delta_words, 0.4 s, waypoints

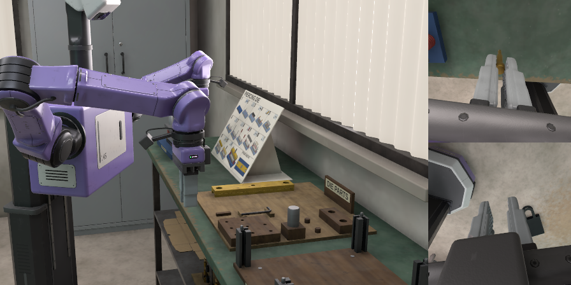R -57 416 1130, 0 100 0, 28 0 -96, 22. L -51 432 2034, 1 100 0, 14 -1 -99, 11. Base. Camera 1404, 0 25 97, 100 0 0

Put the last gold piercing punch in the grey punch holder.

R right 0 L left 75 up 17 away 171 tipaway 1 ccw 20 close 11 B500500500
